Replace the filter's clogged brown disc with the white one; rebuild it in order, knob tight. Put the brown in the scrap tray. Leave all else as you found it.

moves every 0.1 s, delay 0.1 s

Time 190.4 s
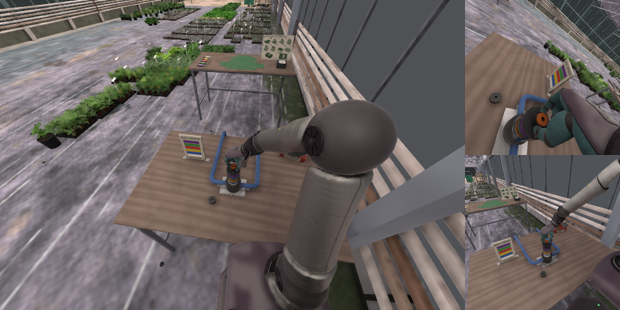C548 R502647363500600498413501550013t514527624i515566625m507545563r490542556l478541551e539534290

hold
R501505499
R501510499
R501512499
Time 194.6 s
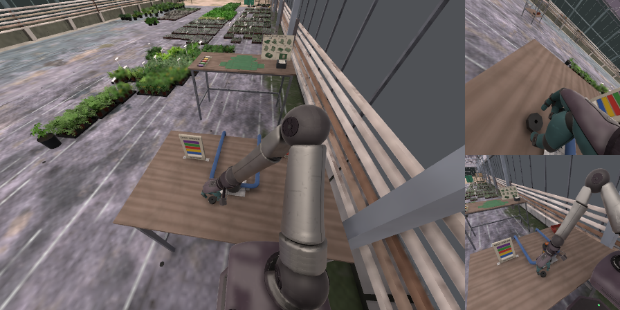C548 R475682341500600500402500520032t515515624i515579625m507544574r490540566l479540559e541553319

R500517500
R501518500
R501513499
hold
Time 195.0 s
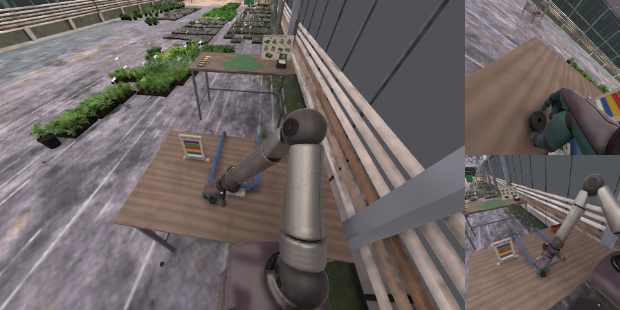C548 R474687341500600499402500520032t515515624i515579625m507544574r490540566l479540559e544558324

hold
R501500499t500506500i500494500
Rt500512500i500488500
Rt500512500i500488500
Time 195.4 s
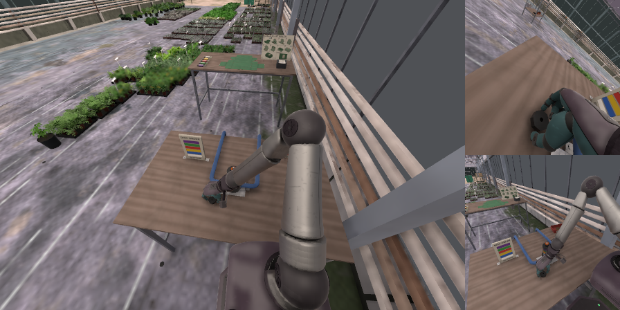C548 R474688341500600500402500520027t515517624i515576625m507544574r490540566l479540559e544560326

Rt500510500i500489500
Rt500505499i501493499m500500499r500500499
Rt501513497i502485496m500500497r500500497l500500497
Rt502520494i504479493
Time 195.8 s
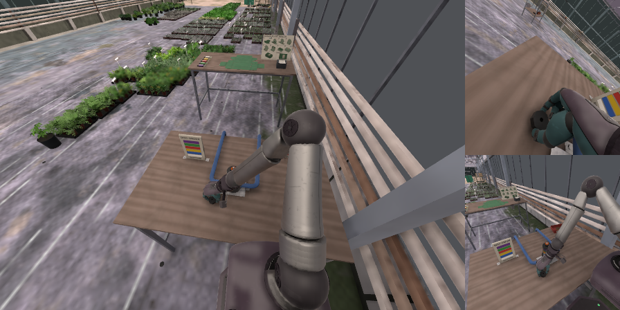C548 R474688341500600500402500520021t515521625i515571626m507544574r490540566l479540559e544560326

R501500499t502521494m500500497r500500497
Rt502525493i503478493m500500497r500500497l501500498
Ri502478494m500500497l501501498
Rm500500497r500500497l501501498
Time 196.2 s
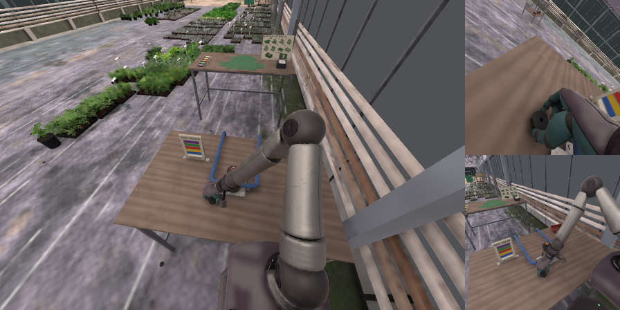C548 R475688341500600500402500520020t515522624i516570625m507544570r490540562l479540556e544560326

Rt503523494m500500497r500500497l500500498
hold
R501496499500499500500t503523494i503477493m500500497r500501497l500500498
R501488499501498500500
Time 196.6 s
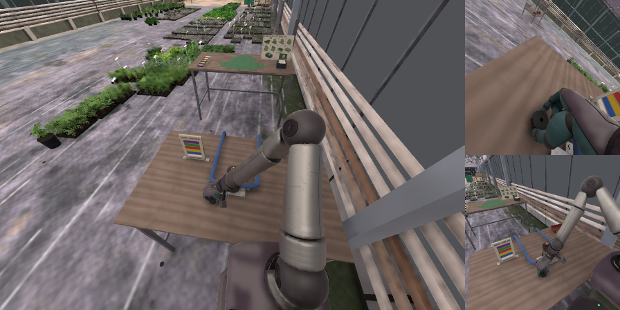C548 R475688341500600500402500520020t515522624i515570626m507544566r491540559l479540553e544560326

R500478500501494500500
R501469499501488500500t502524494m500501498r499501499l500501499
R501463499500482500500
R503458499499478499500
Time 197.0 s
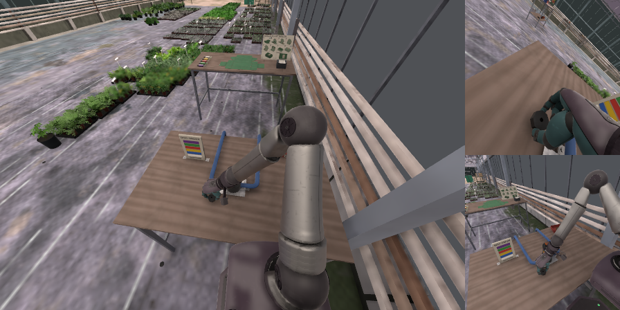C548 R474682342499600501401499512020t515522624i514570625m507545564r490541557l479541552e540554321

R505455500499476499500t502523494r500502499l500501499
R507453501499475499500
R509453503499475499500
R510454505500475499500
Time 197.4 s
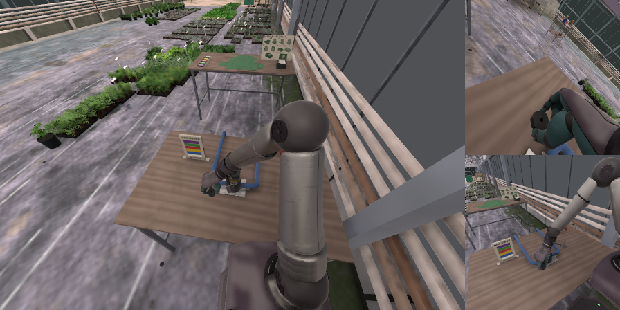C548 R475667342499600500401499486020t515522624i514570625m507545563r490543556l478542551e532545309

R511455506500475499500
R513456508500475500500
R515456509500475500500e506497495
R518458511499475500500
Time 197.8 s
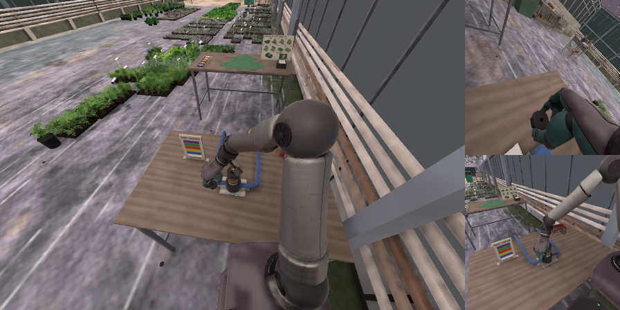C548 R479653345500600500409500459020t515522624i514570625m507545563r490543556l478542551e532541303

R520460514499475500500
R523462516500474500500
R526466519500474500500
R529471521500475499500
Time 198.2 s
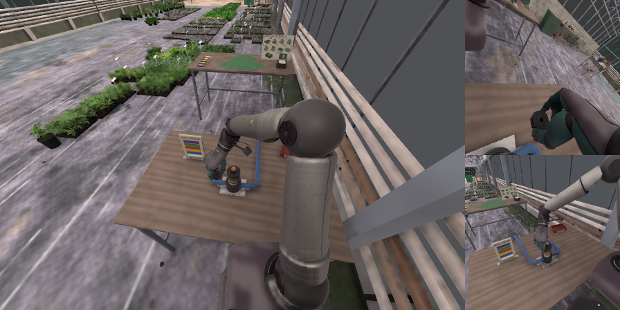C548 R485640349499600500424500435020t515522624i514570625m507545563r490543556l478542551e534541302

R532479523500475499500e496511516
R535487525500475499500e489513518
R534498524500475500500e482516520
R530509522500476500500e478518521
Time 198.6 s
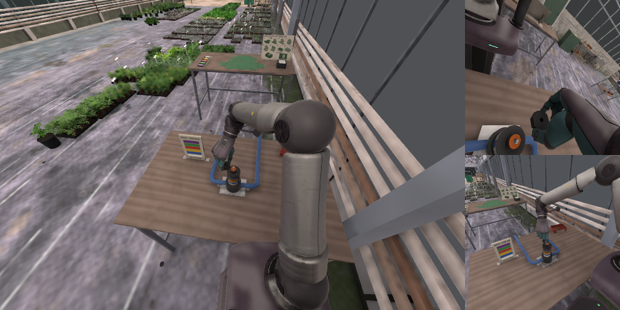C548 R495634357500600500445500417020t515522624i514570625m507545563r490543556l478542551e533543307

R523517516500480500500e476518519
R514520509500485499500e477516514
R507517503500490499500e481512508
R503511500e488507504
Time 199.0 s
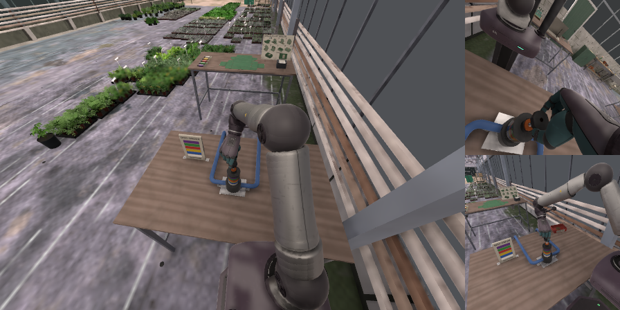C548 R502639362500600500464500407020t515522624i514570625m507545563r490543556l478542551e527549312

hold
hold
hold
R501499499
hold
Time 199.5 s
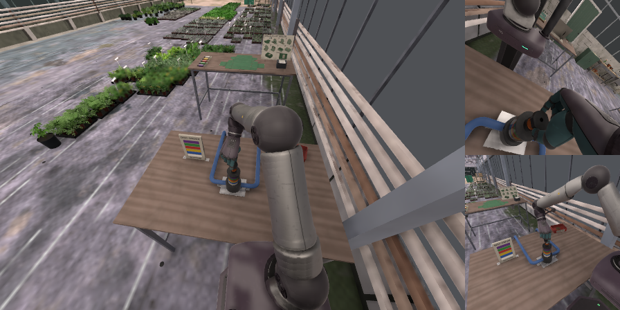C548 R502641363500600500467500406020t515522624i514570625m507545563r490543556l478542551e524550313

hold
R502502500
R502504500
R502507500
R501507500t501523494e494504503
R501505499e494503502
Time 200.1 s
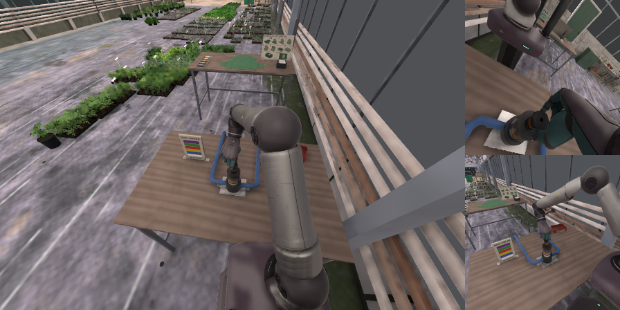C548 R502642363500600500467500406020t515522624i514570625m507545563r490543556l478542551e523551314

hold
hold
hold
R501500499500506501500
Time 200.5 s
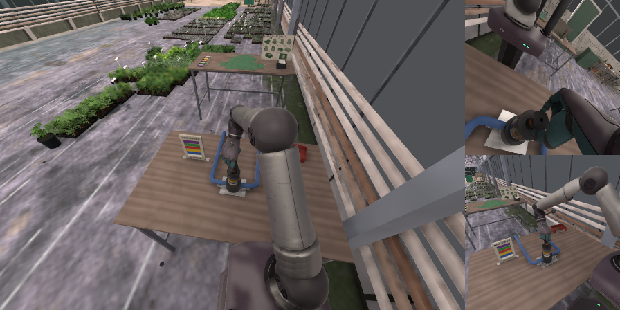C548 R502644363500600500467500406020t515522624i514570625m507545563r490543556l478542551e522551314

R501501499500514501500
R501501499500526500500
R501500499500537500500
R501500499500545500500
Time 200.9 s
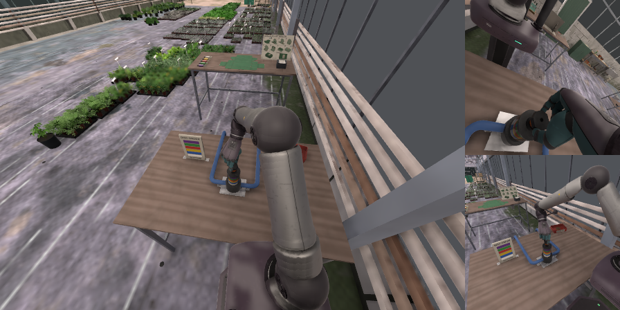C548 R502644363500600500451500413020t514522624i514570625m507545563r490543556l478542551e523550313

R501500499501549500500
R501500500501550500500
R501500500500548500500t501517496i503482496
R503500500500535501500t500506499i501494499
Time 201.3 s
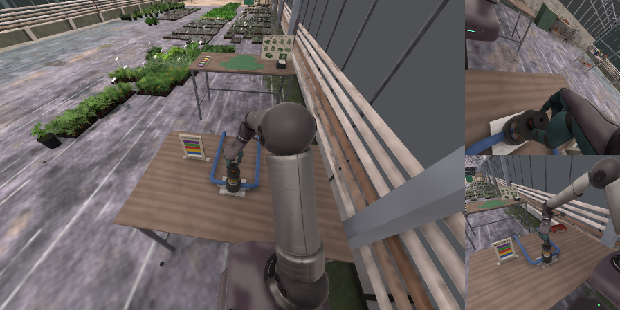C548 R502644363501600500414500450020t514522624i514570625m507545563r490543556l478542551e526545308

R504500500t500499500i500501500
R505500500t500497500i499503500
R505500501t500494500i499504500
R506499501t501484500i500515499m500499505r500498504l500498503
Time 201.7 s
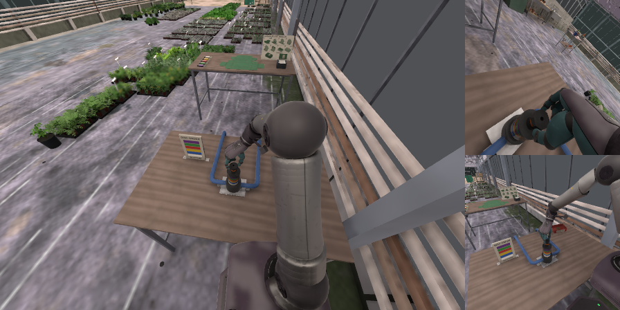C548 R503644363500600500404500471024t514521624i514575626m507545563r490543556l478542551e527542303

R506499500t501482500i501521499m500499506r500499503l500499503
R505499499t501487500m500500506r500498507l501498505
R504499499i501506500m500500506r500499504l500499502
R504499500i500498500m500500505l501498504
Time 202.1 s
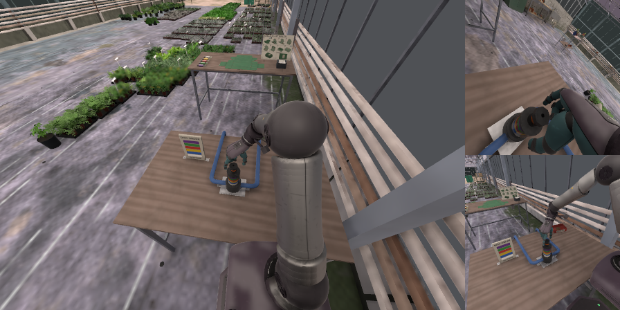C548 R504644364500600500404500471051t515503624i515595625m507544569r490541561l478540555e528542303

R505499500i500496500r500500502
R505499500m499500502r500500502
R505499500r500500502l500500502
R505499500r500500502
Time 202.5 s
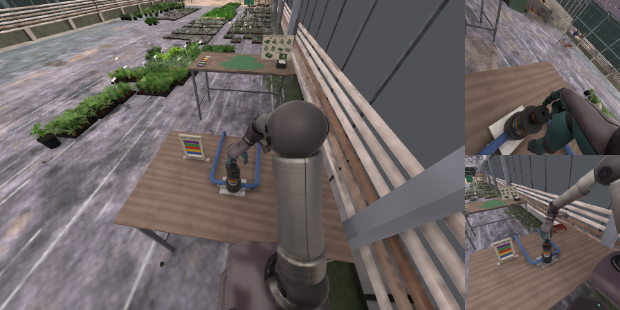C548 R506644364500600500404500471050t515502624i515591625m506544574r490541564l479539558e528542304

R505499502
R507499511
R510499521
R518500524r500499501
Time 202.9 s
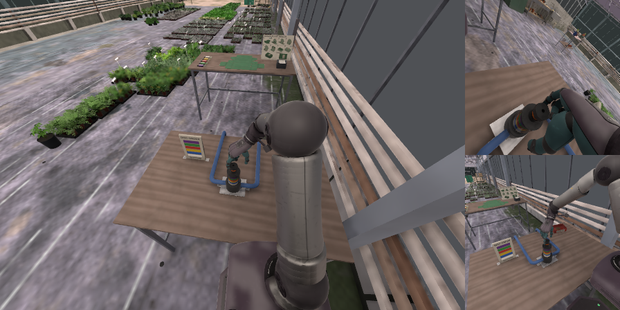C548 R507644366500600500404500471051t515502624i515593625m506544574r490541566l478539559e528543305

R528500518
R533500503i500494501
R533499487i501491502
R522500472i504490502
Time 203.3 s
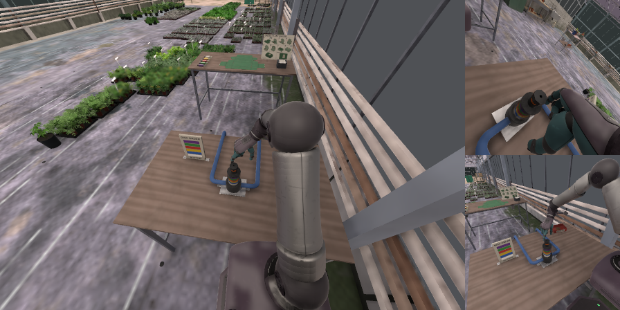C548 R514644371500600500404500472052t515502624i511596624m506544574r490540566l478539559e530546308

R507501461i505493502
R488501466
R474500478500499499500i502503500
R469500495i501506500
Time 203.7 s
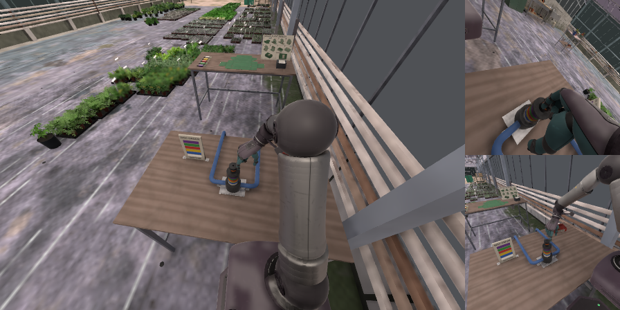C548 R516644362500600500404500472046t515502624i516582626m506544574r490540566l478539559e531542304

R469500510i500510499
R480500524i499511499
R494500533i496508499
R513500530i496502499
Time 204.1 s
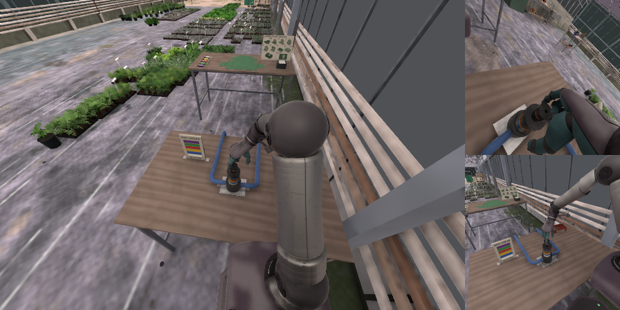C548 R508644365500600500404500471052t515502624i519595625m506544574r490540566l478539559e528542304

R526500520i497498500e511509515
R533500503i497494500
R532499487i499491501
R522499472i502489502
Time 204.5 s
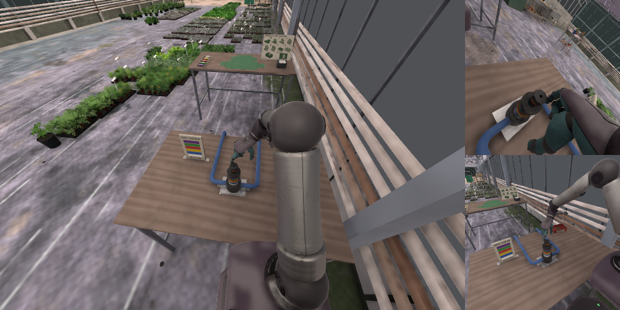C548 R514644371500600500404500472054t515502624i511598623m506544574r490540566l478539559e531545309

R507500461i504491502
R488500465
R474500477i503503500
R468500495i502506500
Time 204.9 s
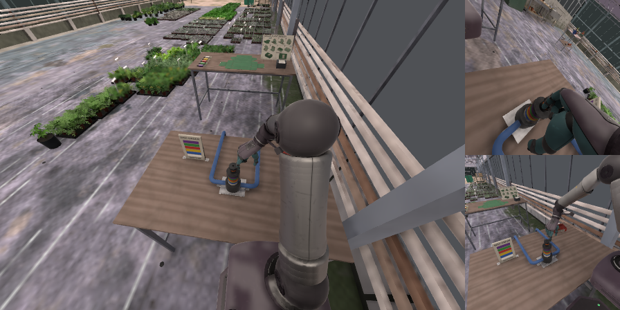C548 R516644362500600500404500472046t515502624i515582626m506544574r490540566l478539559e532542304

R469501511i500510500
R480500525i499511499
R494500533i497508499
R512500529
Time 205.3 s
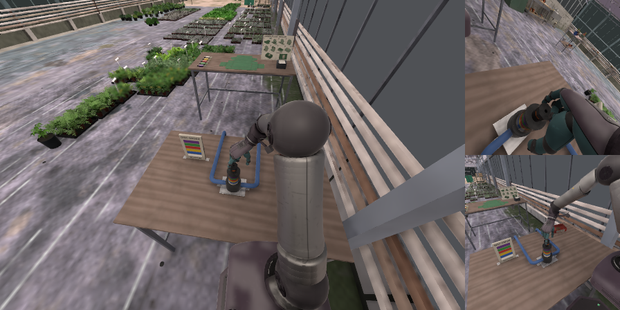C548 R508644365500600500404500471052t515502624i518595625m506544574r490540566l478539559e529542305

R526500519i497497500
R532500503i497494501
R532499487i498490501
R522499472i502488502
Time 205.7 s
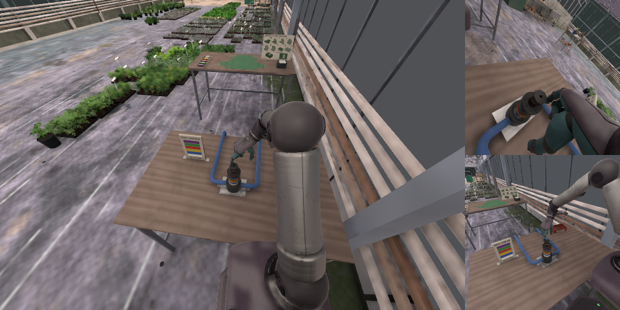C548 R514645371500600500404500472054t515502624i511599623m506544574r490540566l478539559e531545309

R509500461i504489502
R489502462i504497501
R474501477i503502500
R468501496i502505500
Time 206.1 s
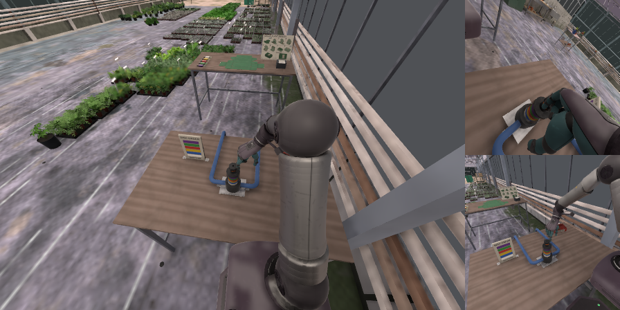C548 R516645362500600500404500473046t515502624i515582626m506544574r490540566l478539559e531542304

R469501511i500509500
R480500525i499511500
R494500533i497508499
R512500529
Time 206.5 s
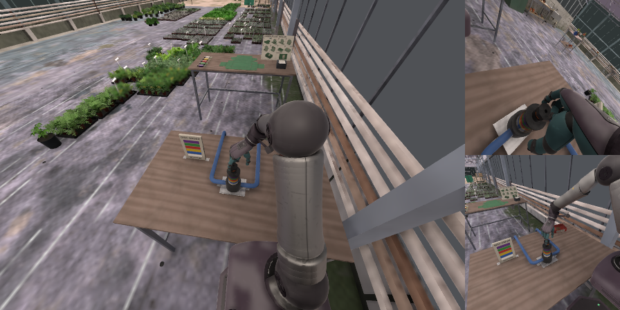C548 R508645364500600500404500471051t515502624i519593626m506544574r490540566l478539559e529542305

R526500520i497497500
R533499503i497494500
R533499487i498490501
R522499472i501489502
